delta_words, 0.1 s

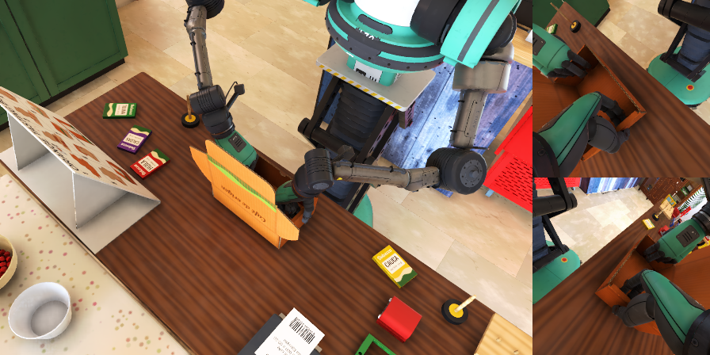R -17 827 640, -12 99 5, 83 13 -54, 2, tips 17 36 124, 21 54 124, 2 52 121, -10 43 55, -22 42 50. L 135 823 505, 25 93 -28, 62 -38 -68, 6, tips 16 -34 122, 22 -56 122, 5 -55 120, -10 -41 58, -21 -40 53. Base. Camera 1750, 5 80 60, 100 -6 0

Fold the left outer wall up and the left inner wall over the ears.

R down 8 away 1 tipaway 0 close 2t505540478i498482492m504489493r500500500l500500500 L left 3 down 2 away 1 tipaway 5 cw 1 tipleft 3 close 6t504466483i499509496m500506497r500499499l500499499 B500500500
